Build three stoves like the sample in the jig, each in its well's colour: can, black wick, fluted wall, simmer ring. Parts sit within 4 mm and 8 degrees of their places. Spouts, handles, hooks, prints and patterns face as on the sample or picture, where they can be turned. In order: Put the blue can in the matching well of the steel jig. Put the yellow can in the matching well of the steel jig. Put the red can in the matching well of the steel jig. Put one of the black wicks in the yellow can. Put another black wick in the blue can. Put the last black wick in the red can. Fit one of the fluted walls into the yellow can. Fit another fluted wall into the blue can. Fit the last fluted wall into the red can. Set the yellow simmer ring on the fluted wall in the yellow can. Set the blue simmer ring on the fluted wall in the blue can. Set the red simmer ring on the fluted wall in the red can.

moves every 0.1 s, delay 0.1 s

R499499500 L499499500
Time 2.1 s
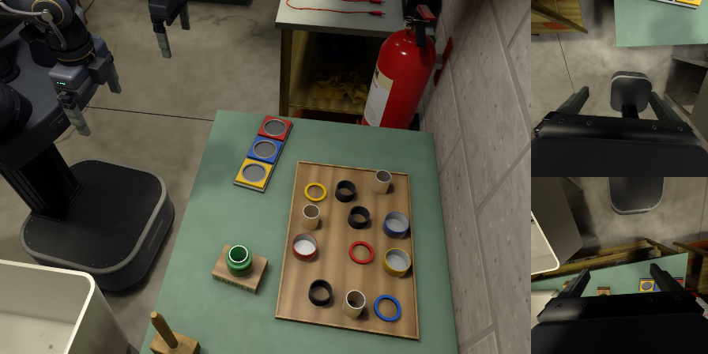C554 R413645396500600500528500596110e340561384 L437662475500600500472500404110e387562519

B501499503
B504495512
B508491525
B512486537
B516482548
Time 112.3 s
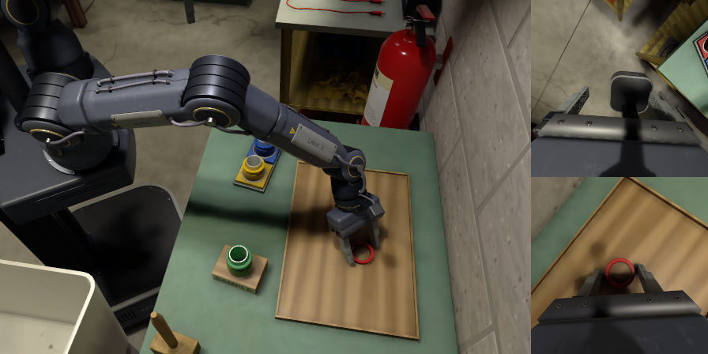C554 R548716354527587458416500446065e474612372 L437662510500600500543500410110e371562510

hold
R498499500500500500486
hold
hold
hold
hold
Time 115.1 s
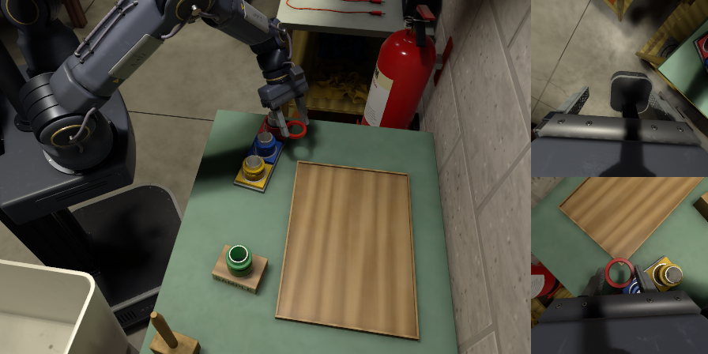C554 R509692431531586461422500438054e460587408 L437662510500600500543500410110e371562510

R477508544501498500500
R482509534
R488510523500499500500
R493509512
R496507505
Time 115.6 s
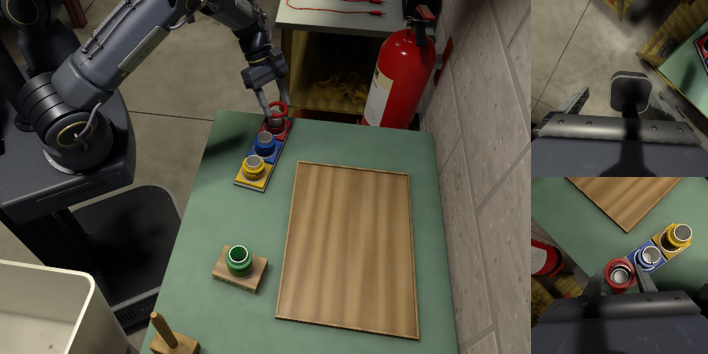C554 R501696448532586461423500436054e459591419 L437662510500600500543500410110e371562510

R499504501
hold
hold
R499499499
hold
hold
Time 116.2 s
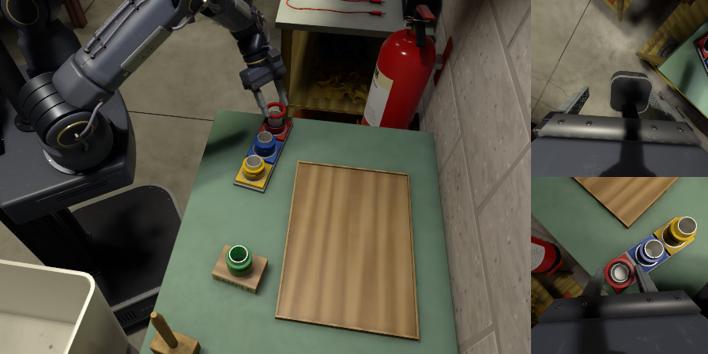C554 R500698450532586461423500436054e459593421 L437662510500600500543500410110e371562510

hold
hold
hold
R500500498
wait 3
R499504499
R499509499
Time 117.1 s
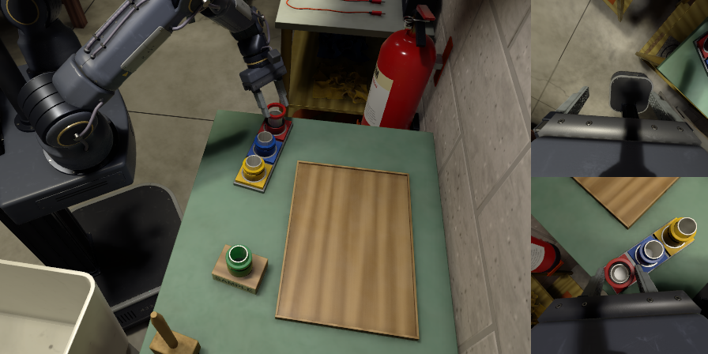C554 R500699449532586462423500436054e460593421 L437662510500600500543500410110e371562510

R499514499
R499515500
R499514499
R499509500
hold
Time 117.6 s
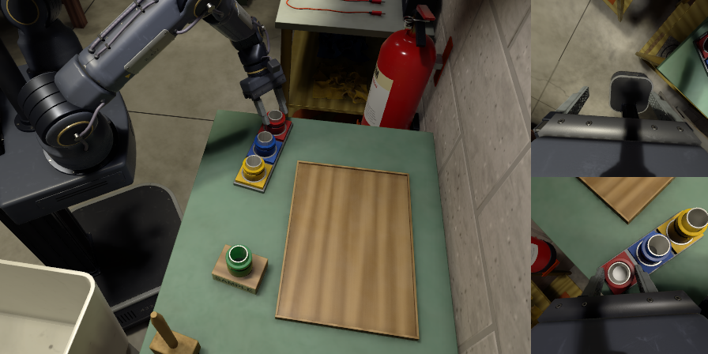C554 R500706449532586461423500436054e461597423 L437662510500600500543500410110e371562510

hold
hold
R500499499500500500511
hold
hold
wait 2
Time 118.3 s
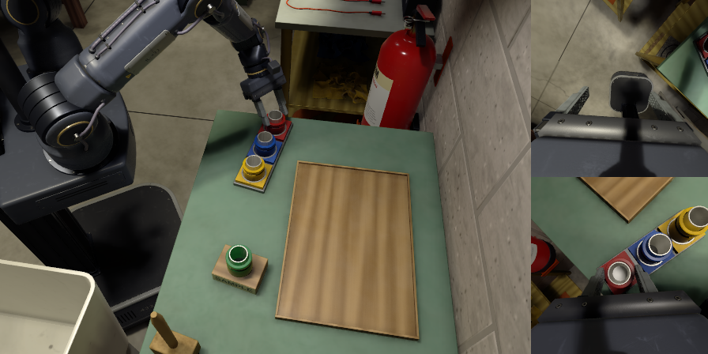C554 R500706449532586461423500436060e461597423 L437662510500600500543500410110e371562510

hold
R499494499
R499484499
R497469498
R492455496
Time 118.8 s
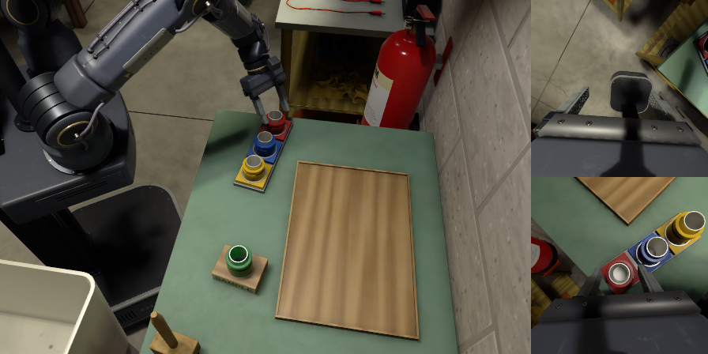C554 R500700449532586461423500436065e459593421 L437662510500600500543500410110e371562510

R487450493501500500540
R481453489501500500540
R482465488500500500540
R485477491499500500540
R492489495499500500540
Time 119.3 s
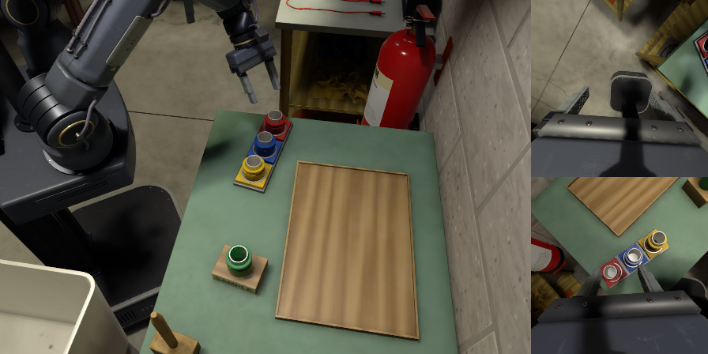C554 R493680445533587462424501435065e452580412 L437662510500600500543500410110e371562510

R496496497500500500540
R499499499500500500538
R500499499
hold
hold
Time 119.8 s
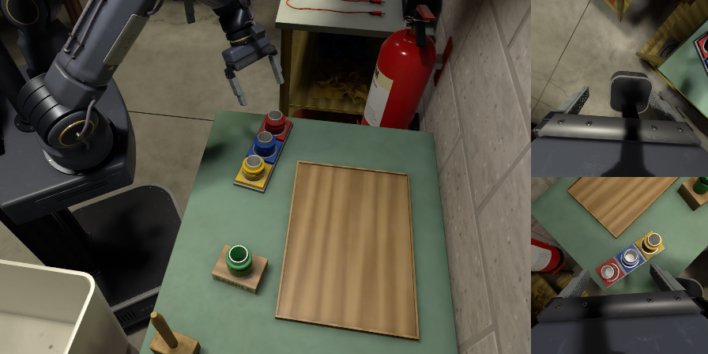C554 R492678444533587462424500435110e450578410 L437662510500600500543500410110e371562510

hold
hold
hold
hold
hold
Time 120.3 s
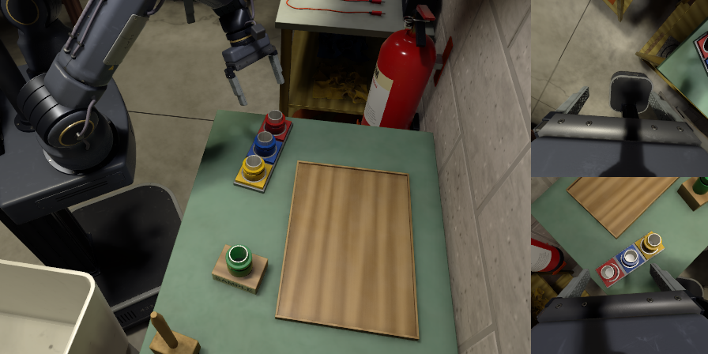C554 R492678444533587462424500435110e450578410 L437662510500600500543500410110e371562510

hold
hold
hold
hold
hold
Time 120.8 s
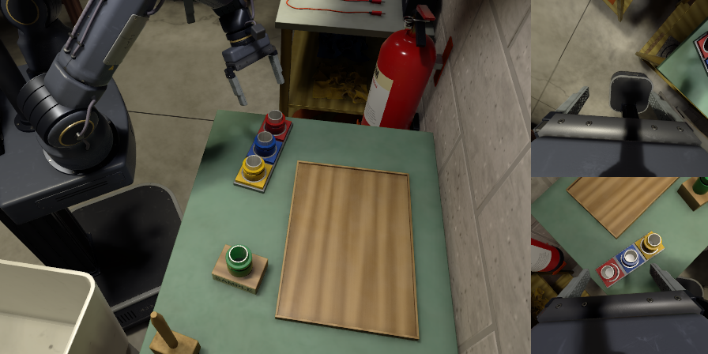C554 R492678444533587462424500435110e450578410 L437662510500600500543500410110e371562510

done
